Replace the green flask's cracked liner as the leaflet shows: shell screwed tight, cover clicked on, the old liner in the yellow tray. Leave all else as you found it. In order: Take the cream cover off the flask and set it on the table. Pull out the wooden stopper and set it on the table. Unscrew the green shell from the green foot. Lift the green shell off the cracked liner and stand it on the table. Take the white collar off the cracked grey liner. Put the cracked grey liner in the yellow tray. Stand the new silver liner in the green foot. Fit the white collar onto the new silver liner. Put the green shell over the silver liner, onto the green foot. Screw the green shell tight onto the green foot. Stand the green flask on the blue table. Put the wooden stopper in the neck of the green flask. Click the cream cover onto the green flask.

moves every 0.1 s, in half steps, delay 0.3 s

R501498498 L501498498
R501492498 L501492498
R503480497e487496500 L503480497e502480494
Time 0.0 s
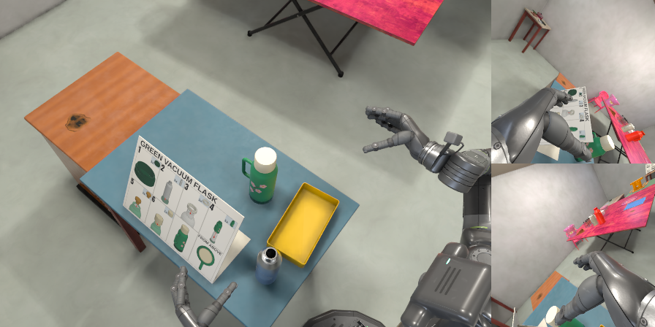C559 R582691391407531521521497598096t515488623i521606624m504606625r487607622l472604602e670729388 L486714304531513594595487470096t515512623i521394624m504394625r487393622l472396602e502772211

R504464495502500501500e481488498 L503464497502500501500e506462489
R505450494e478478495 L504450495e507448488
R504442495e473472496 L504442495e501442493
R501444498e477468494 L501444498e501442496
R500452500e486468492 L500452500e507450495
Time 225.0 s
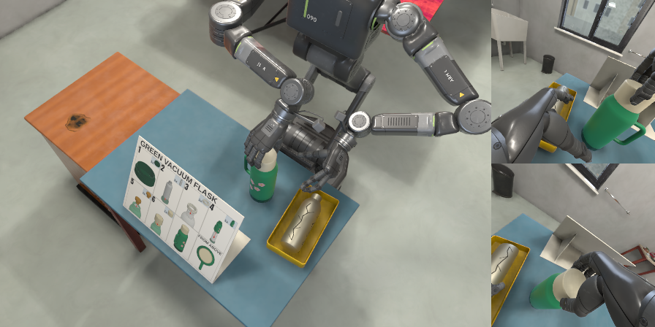C559 R522738398500600501425500434056t516511624i521582625m504583625r487575621l472577609e491686478 L552760400418557498498500600096t515513623i523396625m506394625r490460566l478460559e664710416

R499504504t501517498i500491499m500495499r500498500
Rt500499500i500501500m500501500r500501500
Rt500499500i500501500r500501500l500501500
R500498503t500499500i500502500m500502500r500502500l500503500
Rt500499500i500502500m500502500r500503500l500504500
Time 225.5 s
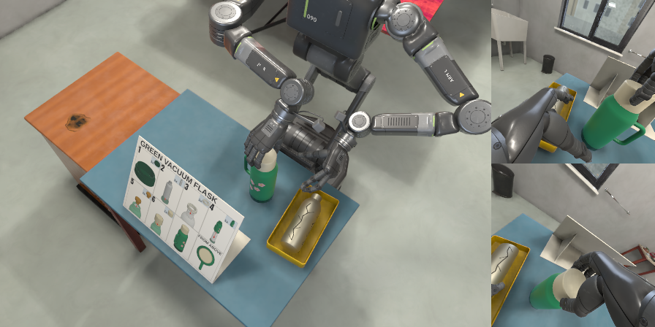C559 R522739399500600501425500434056t516511624i521582625m504583625r487575622l472577609e491686478 L552760400418557498498500600096t515513623i523396625m506394625r490460566l478460559e664710416

Rt500497499i500504500m500504500r500505500l500506500
Rt500491499i500509500m500509500r500513500l501509500 L500498503
R500492503t499488500i500513500m500514500r500517500l500515497 L505496504
R500484503i500511500m500512500r500515500l500513496 L510494503
R499468504i500505500m501505500 L522488502
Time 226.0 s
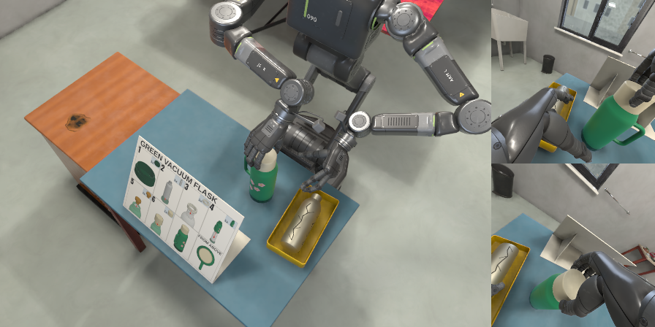C559 R522739398499600501425500434064t516507624i521585625m503586625r487579622l472582609e491686478 L552760400418557498498500600096t515513623i523396625m506394625r490460566l478460559e664710416

R499456507497502497500t500499500i500499500m501499500l500503499 L530484501
R501446518491504495500t500501500i500498500 L536482503
R502444530485508490500i500499500 L535484505
R501444547478512485500e455482530 L533484504
R502448555472516480500 L529486503
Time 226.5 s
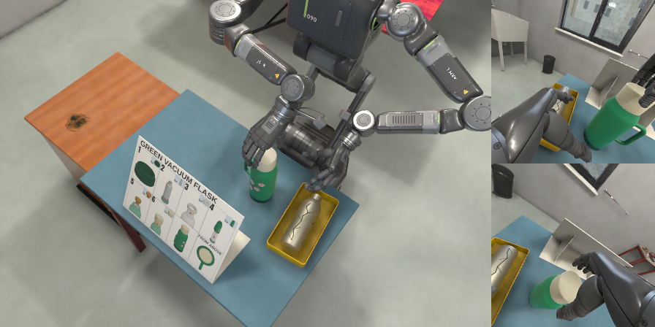C559 R522734399500600500425500434088t515495624i521598625m504599625r487597622l472598605e491684478 L556759400418557498497500600096t515513623i523396625m506394625r490460566l478460559e667706418

R504454559474516479500 L522490502
R504462552475516480500 L513492503
R504472537483512486500
R502482522489506491500
R501490511495502496500
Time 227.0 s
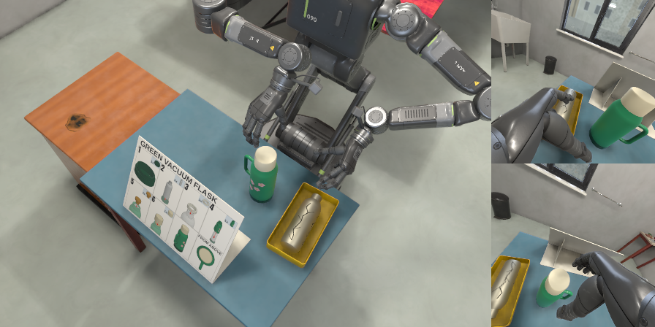C559 R523721409512597480418499443086t515496624i521597625m504598625r487597622l472598606e479681486 L564756401418557498498500600096t515513623i523396625m506394625r490460566l478460559e674700421

hold
hold
L499498502
hold
hold
